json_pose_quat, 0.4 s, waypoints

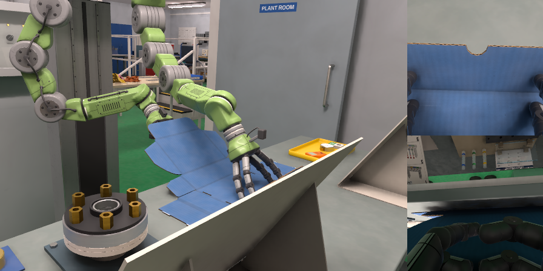R 438 3 944, 83 -14 -53, 16 99 0, 0, tips 0 0 146, 18 11 108, -18 11 108, -18 -11 108. L 759 17 906, 63 -1 -78, -1 -100 0, 126, tips 18 74 147, 18 -74 147, -18 -76 146, -18 76 146. Base. Camera 1145 -712 1269, -61 74 -27, 76 65 5
{"right": {"position": [0.438, 0.003, 0.944], "rotation": [0.481, 0.070, 0.873, -0.041], "gripper": 0.000, "thumb": [0.000, 0.000, 0.146], "index": [0.018, 0.011, 0.108], "middle": [-0.018, 0.011, 0.108], "ring": [-0.018, -0.011, 0.108]}, "left": {"position": [0.759, 0.017, 0.906], "rotation": [0.002, 0.942, -0.003, 0.335], "gripper": 0.126, "thumb": [0.018, 0.074, 0.147], "index": [0.018, -0.074, 0.147], "middle": [-0.018, -0.076, 0.146], "ring": [-0.018, 0.076, 0.146]}, "base": [0.000, 0.000, 0.000]}

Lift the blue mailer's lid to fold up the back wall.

{"right": {"position": [0.503, -0.011, 0.945], "rotation": [0.516, 0.016, 0.856, -0.012], "index": [0.018, 0.012, 0.108]}, "left": {"position": [0.756, 0.018, 0.879], "rotation": [0.002, 0.945, -0.004, 0.327], "middle": [-0.018, -0.051, 0.153], "ring": [-0.018, 0.064, 0.150]}}
